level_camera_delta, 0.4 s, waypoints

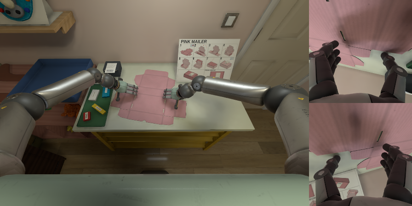R 131 679 529, -15 85 51, -97 -21 6, 106, tips 0 -62 145, 23 61 146, 0 61 146, -23 61 146. L -185 679 580, 33 84 42, -93 22 28, 106, tips 0 63 145, 23 -61 147, 0 -61 147, -23 -61 147. Base. Head 0 55. Camera 710, 0 82 57, 100 0 0

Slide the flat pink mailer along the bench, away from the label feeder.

R507502453500492501499t500500500i500500500m500500500r500500500 L504501451499494499500t500499500i500500500m500500500r500500500 B500500500 E499500
